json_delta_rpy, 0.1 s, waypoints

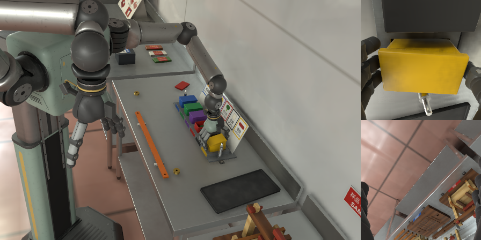R 455 -309 549, 0 0 -100, 0 100 0, 126, tips 0 -75 145, 23 74 147, 0 74 147, -23 74 147. L 489 468 66, 14 17 -98, 63 75 22, 92, tips 0 56 145, 23 -54 147, 0 -53 146, -23 -54 147. Base. Camera 901 -799 1101, -35 73 -58, 86 50 11

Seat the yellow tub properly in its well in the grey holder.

{"right": {"position": {"x": 0.0, "y": 0.3, "z": -0.2}, "rotation": {"roll": 0.0, "pitch": -0.1, "yaw": 0.0}, "index": {"index_x": 0.0, "index_y": -0.1, "index_z": 0.0}, "middle": {"middle_x": 0.0, "middle_y": -0.1, "middle_z": 0.0}, "ring": {"ring_x": 0.0, "ring_y": -0.1, "ring_z": 0.0}}, "left": {"position": {"x": 0.1, "y": 0.0, "z": 0.0}, "rotation": {"roll": -0.1, "pitch": 0.1, "yaw": -0.3}, "grip": 0.55, "thumb": {"thumb_x": 0.0, "thumb_y": -1.3, "thumb_z": 0.0}, "index": {"index_x": 0.0, "index_y": 7.3, "index_z": 0.0}, "middle": {"middle_x": 0.0, "middle_y": 6.7, "middle_z": 0.0}, "ring": {"ring_x": 0.0, "ring_y": 7.7, "ring_z": 0.0}}, "base": {"forward": -0.3, "left": 0.3, "turn_left": 0.0}}
